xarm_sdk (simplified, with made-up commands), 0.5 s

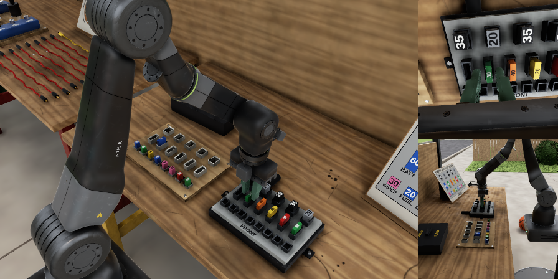R 479 -116 78, 0 0 -100, -1 -100 0, 22. Base. Camera -56 -493 795, 55 54 -64, 70 -72 -1
arm.set_servo_cartesian([478.7, -116.2, 78.2, 180.0, 0.0, -0.4])
arm.set_gripper_position(168)
base.move(0.0, 0.0, 0.0)

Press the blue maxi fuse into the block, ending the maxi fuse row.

arm.set_servo_cartesian([479.0, -36.0, 100.6, 180.0, 0.0, -0.4])
base.move(-0.1, 0.2, 0.0)
